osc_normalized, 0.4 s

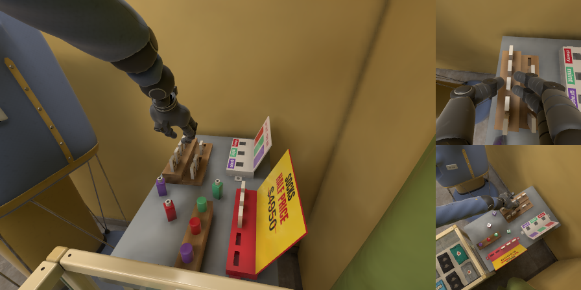R 459 249 974, -21 52 -83, 97 24 -9, 16, tips 0 -20 177, 15 19 179, -15 19 178. Camera 792 -250 1308, -30 78 -54, 94 35 -2

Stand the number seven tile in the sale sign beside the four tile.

[-0.012, 0.007, -0.017, 0.002, -0.004, 0.045, 0.79, 0.000, 0.000, 0.000, 0.000, 0.000, 0.000, 0.000, 0.000, 0.000]
